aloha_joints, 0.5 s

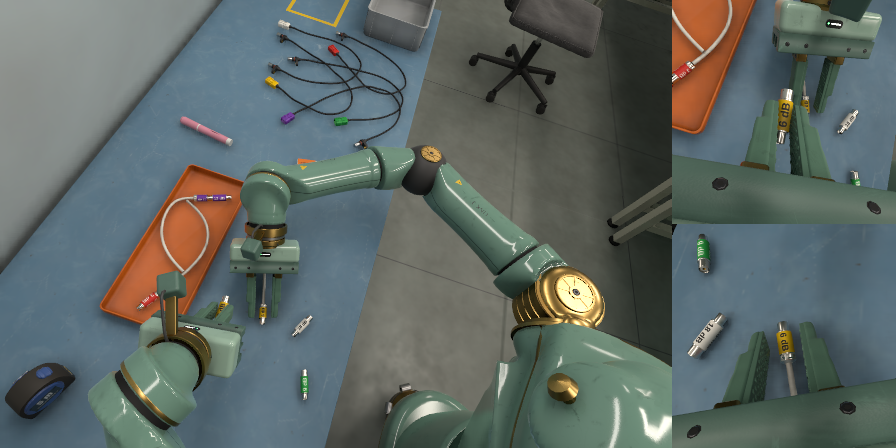R joints 109 43 -83 82 -77 93 -101, 603 -127 17, -24 70 -68, 94 33 0, 27. L joints 129 14 -92 70 -74 74 -50, 648 -70 124, 2 -65 -76, -99 -12 8, 12. Torso joints 87. Camera 528 77 706, 1 -52 -86, -95 -28 16
[2.255, 0.240, -1.605, 1.218, -1.295, 1.288, -0.868, 0.11, 1.902, 0.745, -1.446, 1.437, -1.338, 1.621, -1.767, 0.25, 0.087]

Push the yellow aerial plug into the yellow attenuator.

[2.255, 0.240, -1.604, 1.217, -1.295, 1.288, -0.869, 0.00, 1.902, 0.742, -1.446, 1.433, -1.338, 1.622, -1.769, 0.00, 0.087]
